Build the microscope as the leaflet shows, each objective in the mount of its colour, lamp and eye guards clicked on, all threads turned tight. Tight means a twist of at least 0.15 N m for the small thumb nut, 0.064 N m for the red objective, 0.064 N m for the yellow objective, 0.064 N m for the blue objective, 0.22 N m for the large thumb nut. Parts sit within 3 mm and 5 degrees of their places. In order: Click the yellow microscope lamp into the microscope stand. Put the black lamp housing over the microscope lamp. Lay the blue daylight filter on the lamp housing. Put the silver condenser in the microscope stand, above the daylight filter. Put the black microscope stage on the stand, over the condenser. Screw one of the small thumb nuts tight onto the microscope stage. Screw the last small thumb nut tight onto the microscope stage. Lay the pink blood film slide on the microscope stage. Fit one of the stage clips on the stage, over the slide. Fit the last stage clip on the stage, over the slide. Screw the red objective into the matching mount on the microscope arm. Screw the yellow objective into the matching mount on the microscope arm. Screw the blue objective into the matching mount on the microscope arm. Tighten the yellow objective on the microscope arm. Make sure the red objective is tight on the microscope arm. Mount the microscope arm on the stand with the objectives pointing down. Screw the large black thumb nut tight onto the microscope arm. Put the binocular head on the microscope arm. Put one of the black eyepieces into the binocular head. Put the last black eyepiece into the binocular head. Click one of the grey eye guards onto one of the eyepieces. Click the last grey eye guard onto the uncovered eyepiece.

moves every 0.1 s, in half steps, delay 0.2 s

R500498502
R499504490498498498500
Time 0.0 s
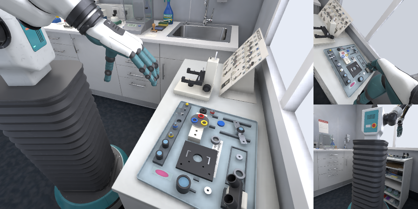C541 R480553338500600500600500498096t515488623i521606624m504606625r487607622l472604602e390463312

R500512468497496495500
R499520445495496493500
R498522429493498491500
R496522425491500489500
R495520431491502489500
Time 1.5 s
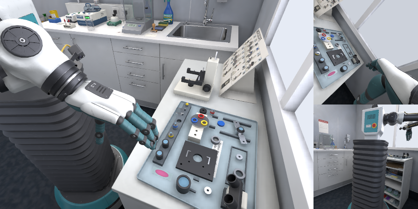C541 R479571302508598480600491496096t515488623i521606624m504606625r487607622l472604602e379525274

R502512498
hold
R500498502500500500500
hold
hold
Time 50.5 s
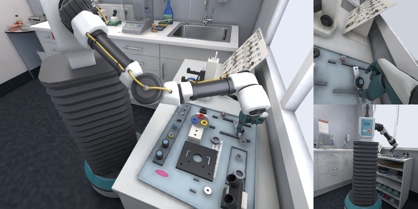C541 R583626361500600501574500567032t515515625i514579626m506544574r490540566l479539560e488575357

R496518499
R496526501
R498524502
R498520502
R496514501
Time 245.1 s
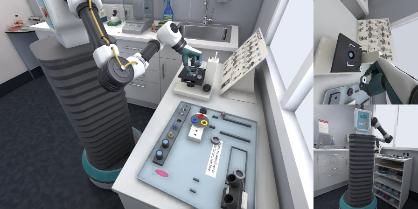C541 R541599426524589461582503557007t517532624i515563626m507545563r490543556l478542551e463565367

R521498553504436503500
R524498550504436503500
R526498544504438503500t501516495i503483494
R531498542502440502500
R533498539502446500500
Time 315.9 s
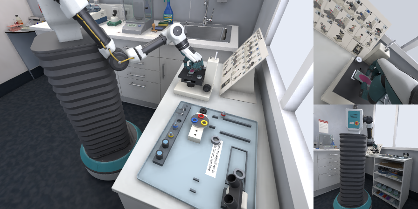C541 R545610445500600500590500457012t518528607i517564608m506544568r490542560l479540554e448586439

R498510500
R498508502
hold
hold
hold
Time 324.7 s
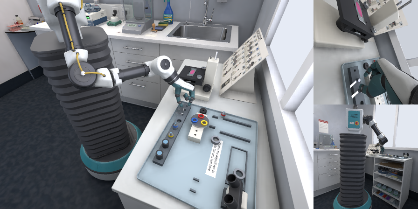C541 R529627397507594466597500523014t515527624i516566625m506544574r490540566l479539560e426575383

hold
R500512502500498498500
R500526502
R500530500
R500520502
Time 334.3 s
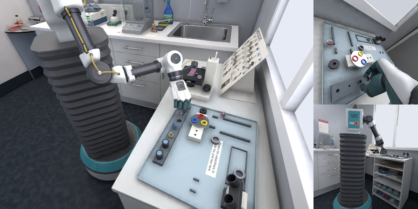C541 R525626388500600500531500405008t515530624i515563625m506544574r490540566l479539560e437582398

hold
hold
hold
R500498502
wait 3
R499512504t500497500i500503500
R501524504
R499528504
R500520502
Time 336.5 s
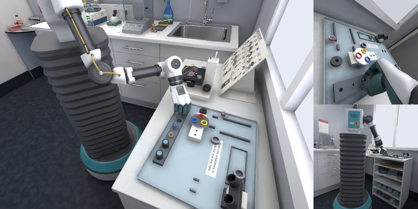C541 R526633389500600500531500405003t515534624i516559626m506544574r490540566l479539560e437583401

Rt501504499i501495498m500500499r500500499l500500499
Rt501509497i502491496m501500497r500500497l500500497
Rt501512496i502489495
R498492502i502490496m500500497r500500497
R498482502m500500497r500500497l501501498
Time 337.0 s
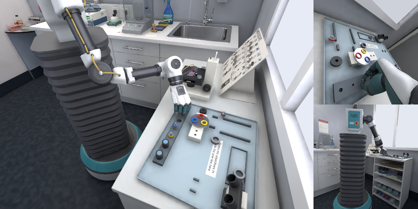C541 R526633389500600500531500405001t515535624i516557625m507544572r490540564l479540557e437583401

R497464504t501510497i501489497m500500497l501501498
R497444510m500500497r500500497l501501498
R493426533m500500497r500500497l500500498
R487416567
R487416597500498500500i502489496m500500497r500501497l500500498
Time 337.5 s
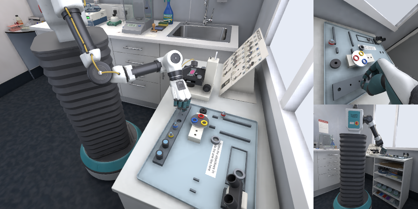C541 R525623391500600500531500405000t515535624i516557626m506544568r490540560l479541554e438582399

R497420613
R512432619500498502500
R530444621500496502500m500501498r500501499l500501499
R548458620
R563468614
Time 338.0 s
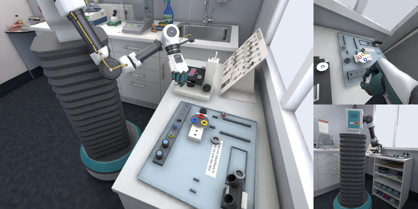C541 R526604419500600500533500406001t515535624i516556626m507544564r490541557l478541552e445587426

R577478603m500500499r499501499l500500499
R588486593
R587494574
R577500557
R556508536
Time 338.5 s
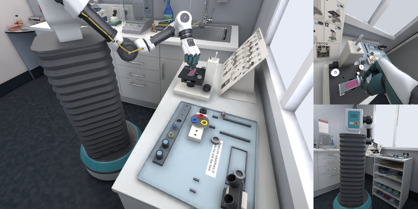C541 R546600444499600500533500406001t515535624i516556626m507545563r490542556l478541551e463574451

R528520518
R507522505
hold
hold
R496498499
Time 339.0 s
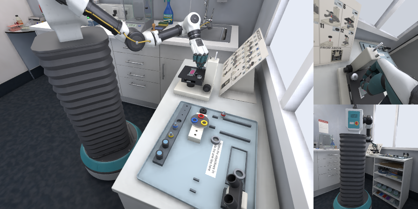C541 R554604449500600500533500406001t515535624i516556626m507545563r490542556l478541551e468568455

hold
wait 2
R496494499
hold
hold
R498496500
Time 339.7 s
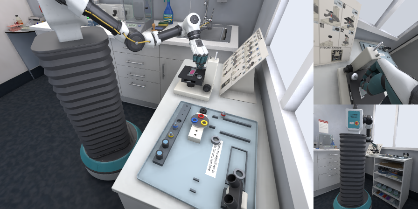C541 R554604448500600500533500406001t515535624i516556626m507545563r490542556l478541551e468568455

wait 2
R496498501500504498500
R496498499498508498500
R496500499498512498500
R498498502496512497500
R498498502498508498500
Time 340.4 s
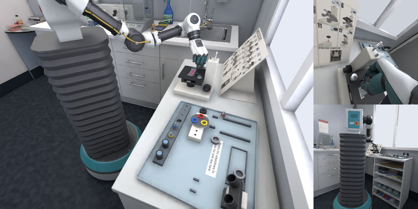C541 R554604448501600499530499405001t515535624i516556626m507545563r490542556l478541551e468568455

R496498501
R496502499
R496508499
R498510500
R498508502
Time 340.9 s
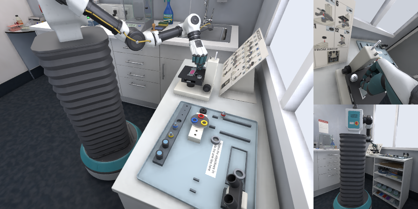C541 R554605448502600499525498403001t515535624i516556626m507545563r490542556l478541551e468567456

hold
hold
hold
Rt502508498i501492497r500501500
Rt500503499i500497499
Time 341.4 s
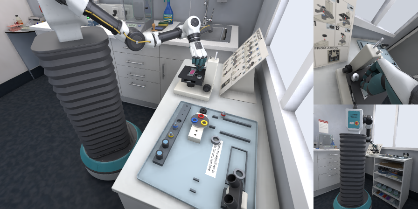C541 R554607448502600499525498403001t515535624i516556626m507545563r490542556l478541551e468568456

Rt500499500i500501500r500499500
Rt500497500i500503500r500499500
Rt500495500i500505500
R498494500
R498478500t500499500i499504500m500499503r500499502l500499502
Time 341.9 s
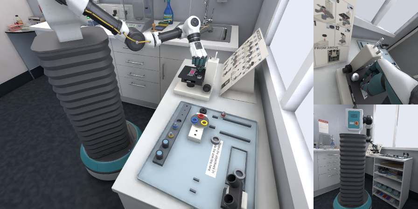C541 R554607448502600499525498403006t515532624i516560626m507545563r490542556l478541551e468568456

R498462500m500500504r500499503l500499503
R498458502m500499508r500499507l500500505
R496466501l501500504
R498478502m500501504r500499504
R498490502t500499500m500500502r500500502l500500502
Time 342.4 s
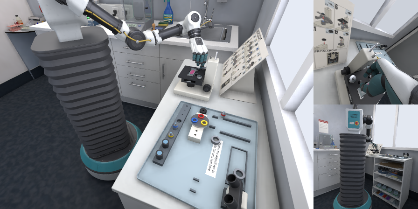C541 R554601448502600499525498403009t515530624i515564626m507544570r490540562l478541556e469567456

Rm499500502r500500502l500500502
Rr500500502
Rm500500502r500500502
R489494505500496500500l501499501
R478490513502488502500
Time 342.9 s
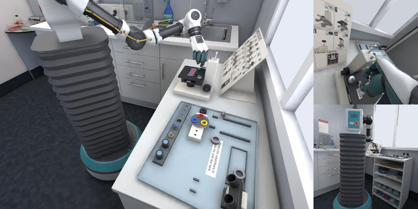C541 R554600448502600499525498403010t515529624i515564626m506544573r490540565l478540558e469566456

R463484521501480504500
R448478527503472505500l500499501
R440476526503470505500
R441478518503472505500
R452482512503478505500
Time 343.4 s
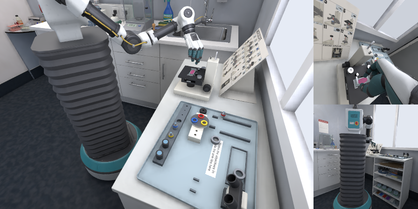C541 R545596453499600501543501410010t515529624i515564626m507544574r490540566l478539560e460574457

R463486507503484505500
R475490505502490502500
hold
R494496501500498500500
hold
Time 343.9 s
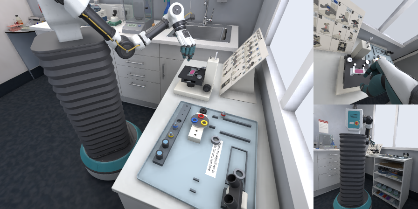C541 R536594455496600503554504416010t515529624i515564626m507544574r490540566l478539560e454578458

hold
R498498502
Rt500496501i500506501m499500504
R498496502t500483503i501520502m499505523
Rt500469501i504531501m498528544
Rt500465498i507532498m498548545
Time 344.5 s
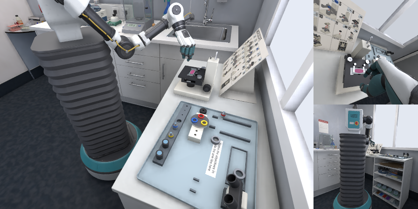C541 R536594455496600503554504416013t515527625i515567626m506543577r490540566l478539560e454578458

Rt500474496i506523496m499550527
Ri505512497m503538507
Rm502520500
Rm502509499
hold
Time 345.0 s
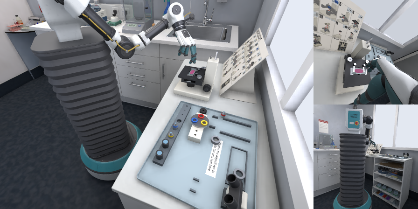C541 R536594455496600503554504416096t515489623i523605624m505601626r490540566l478539560e454578458

hold
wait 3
B500499499
B502492492
B505479481
B507465468
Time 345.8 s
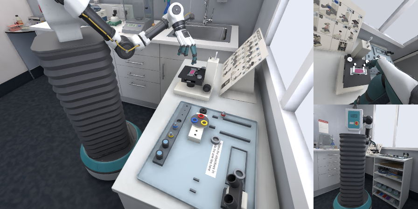C541 R536594454496600502554504416096t515488623i524606624m506606625r490540566l478539560e454578456

B508455459
B510449453
B510447452
B509450454
B508457460
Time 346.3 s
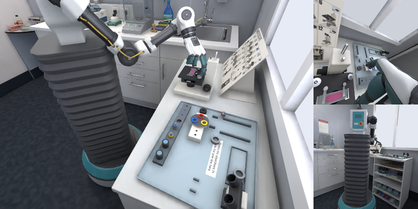C541 R545594415496600503542504409096t515488623i524606624m506606625r490540566l478539560e464578426

B506468469
B504481482
hold
hold
hold
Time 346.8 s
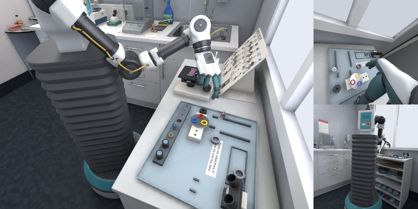C541 R546594382497600504531505405096t515488623i524606624m506606625r490540566l478539560e467578408

hold
hold
hold
hold
hold
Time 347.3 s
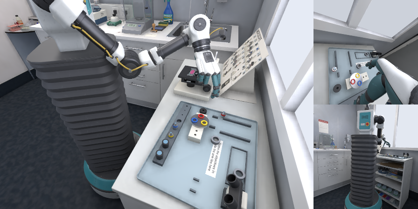C541 R546594384497600503531504405096t515488623i524606624m506606625r490540566l478539560e467578407

hold
R497496504
hold
hold
hold
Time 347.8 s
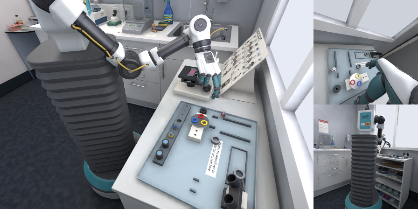C541 R546594384497600503531504405096t515488623i524606624m506606625r490540566l478539560e467578407

hold
hold
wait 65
R504504503500494500500t500517501i500484501m500488500
R512514504500486500500
R522526503498478498500t500515501i500487500m500488500
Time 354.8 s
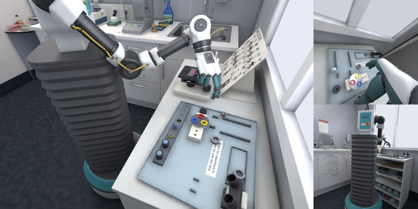C541 R547594384497600503532504405096t515488623i524605624m506606625r490540566l478539560e467578407

R532536504498470498500t500513500i500488500m500488500
R539548507498460498500t500515500i500487500m500488500
R545554508501454496500t500513500i500487500m500488500
R549558509501452496500t500511500i500488500m500488500
R550558507499452496500t500507500i500495500m500488500
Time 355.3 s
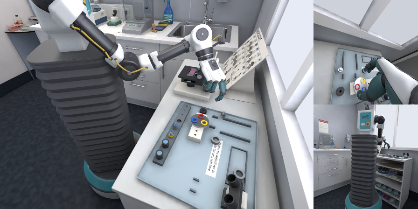C541 R555604385497600502555503417053t515515624i524580625m506584625r490540566l478539560e466580405

R547554508499454496500t500502500i500495500m500495500
R544550506499458496500t500502500m500495500
R538542505501462496500m500499500
R531536506501468496500t501507499i500496499m500496499r500500498l501501498
R525528505499474496500t500501500i500499500m500499500r500501500l501500500
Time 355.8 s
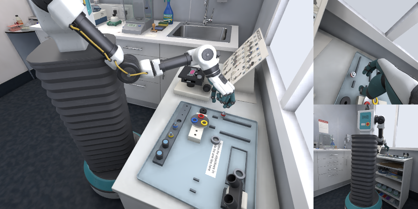C541 R567619386498600500583502444034t515523624i524570625m506572625r490540566l478539560e468579400

R520522505498480498500t500505499i500497500m500497500r500500499l500500499
R514514504500484498500t500497501i500502501m500500501r500500501l500500501
R510508503500490498500
Ri500502500m500501500
R500498500500498500500t500499500
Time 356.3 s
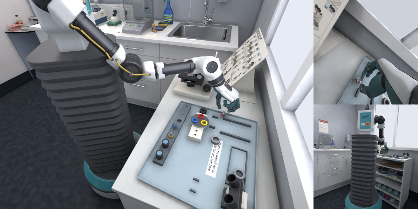C541 R573626387500600500593500462028t515526624i524568625m506569625r490540566l479539559e470577398

hold
hold
R498496502
R498502502
R498514502
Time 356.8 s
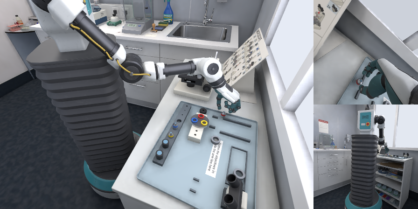C541 R574626387500600500593500463031t515524625i524570625m506570625r490540566l479539560e470577398

R500524502500500498500
R500528502
R498526502
R498520502
R498512502
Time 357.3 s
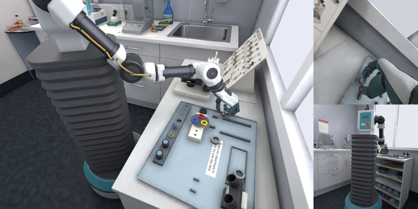C541 R574632387501600500593500463031t515524625i524570625m506570625r490540566l479539560e471577398

hold
hold
hold
Rt500506500i500495500m500495500
hold
Rt500506500i500495500m500495500
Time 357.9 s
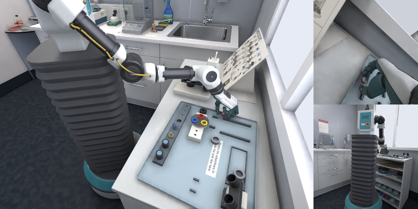C541 R574634387501600500593499463029t515525625i524569625m506569625r490540566l479539560e471577398

Rt500505500i500495500m500495500
Rt500504500i500495500m500495500
Rt500505500i500495500m500495500
Rt500500499i500500499m500497500
Rt500506498i499498499m500498499
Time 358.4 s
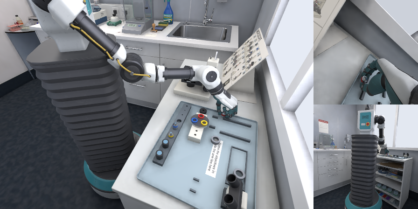C541 R574634387501600500593499463016t515531625i524562626m506562626r490540566l479539560e471577398

Rt501510497i499496499m500497498r500500497l500500498
Rt501513496i499494498m500495497l501500497
R498492500t501510497i499495499r500500497
R496482501t500508498i499496499m499496498r500500497l501501497
R498464502r500500497
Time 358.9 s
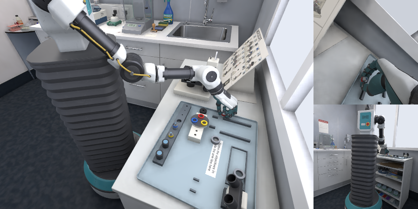C541 R574634387501600500593500463014t515533624i524561625m507562625r490540563l479539557e471577398

R498446502r500500497l500500498
R494444501500492500500r500500497l500500498
R488460498500478500500
R480476495500464500500t501508498r500501498l500501498
R475484495500452500500
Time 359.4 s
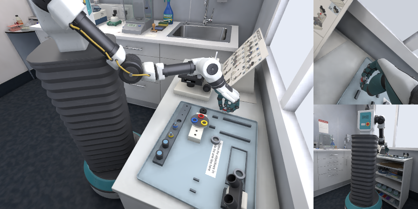C541 R573624387501600500595499470014t515533624i523562626m506562625r490540559l479540553e469578397

R473484494500444500500
R471484494500440500500r500501499l500501499
R469484494500438500500
R469484494500438500500t501510497i500495498r500501499
R469484494500438500500t501511497i499494498m500495498r499501499l500500499
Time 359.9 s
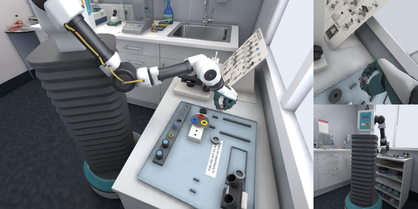C541 R566621385501600500599499517014t515533624i523562626m506562625r490541557l478542552e463581385

R471484494502438500500
R469484494502438500500r499501499
R471484494502438500500r500501499
R469484494500438500500
R471484494500440500500
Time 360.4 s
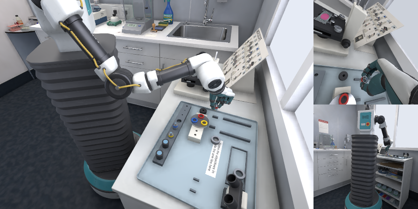C541 R559618383501600501575499566014t515533624i523561625m506562625r490543556l478542551e463579372

R469484492500440502500
R469484494500440502500
R469482494502438500500
R471484494502438500500
R473486492500442500500
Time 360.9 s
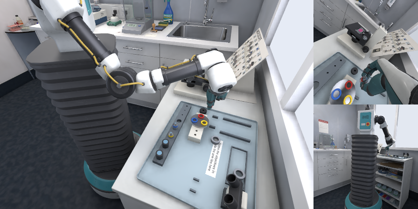C541 R551615381500600501530499595014t515533624i523561625m506562625r490543556l478542551e469573367

R473486494500448500500
R476488497500456502500
R480492497500462502500t500507498i500496499m500497499
R486508500500474500500
R490534501500486500500
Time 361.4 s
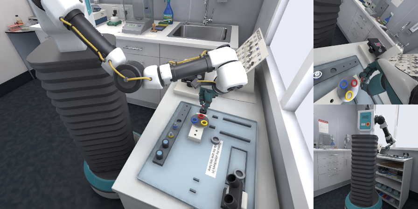C541 R545613379499600501487499599014t515533624i523561625m506562625r490543556l478542551e475568369

R494546501
R498538502
R498522502498500500500
hold
hold
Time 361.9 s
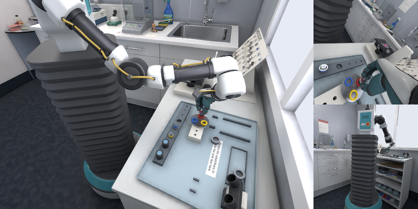C541 R545622379499600501480499598014t515533624i524561625m506562625r490543556l478542551e476568372

hold
R498498500504500501500
R500502498506500503500
R500506498
R500508500502500500500
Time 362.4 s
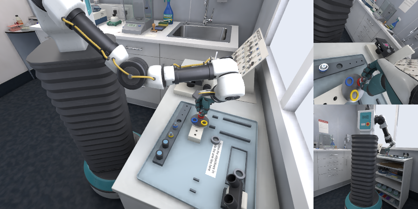C541 R545623379498600503480497598014t515533624i524561625m506562625r490543556l478542551e477567372

R498506502
hold
hold
R498498502498536500500t500510497i499494498m500495498
R498498502500570500500t501508498i499495499
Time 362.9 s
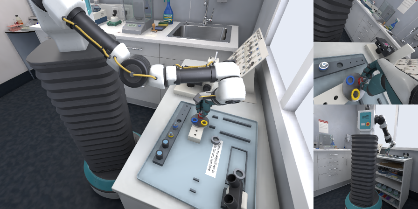C541 R545624379498600504480496598014t515533624i524561625m506562625r490543556l478542551e478566372

R494498501500592500500t501510497i498494498
R496498501500602498500
R495498503500610498500t501510497
R497498504500610498500
R497498506502608500500
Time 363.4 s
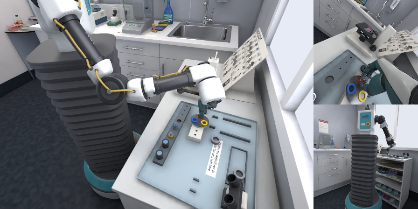C541 R545624379501600503554497584014t515533624i524562625m506562625r490543556l478542551e455579362

R499498506500606498500
R499498504500604498500
R499498504500602500500
R499498504500602500500
R501498504498606500500
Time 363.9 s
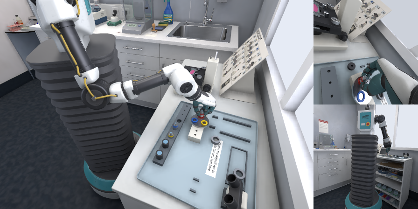C541 R544624379504600503600496508014t514533624i523561625m506562625r490543556l478542551e440589376

R502498502498612500500
R502498502498618502500
R502498502498622502500
R502498502498624502500
R502498500498626500500
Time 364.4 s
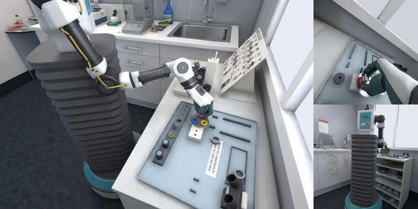C541 R545624380503600499562497422014t514533624i523561625m506561625r490543556l478542551e448589400

R502498500498624500500
R502496500498620502500
R500496500500612502500
R500496500500578502500t504511497
R498496500498536502500
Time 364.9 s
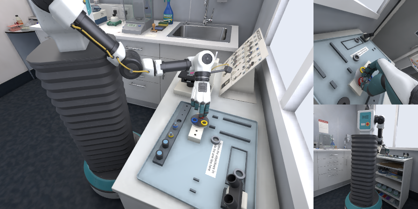C541 R545625379501600497464497407014t513533624i523561625m506562625r490543556l478542551e474573406

hold
hold
R498496500
R498496500502500500500t502507498i500497499m500497499
R496494499506498499500t500501500i500499500m500499500
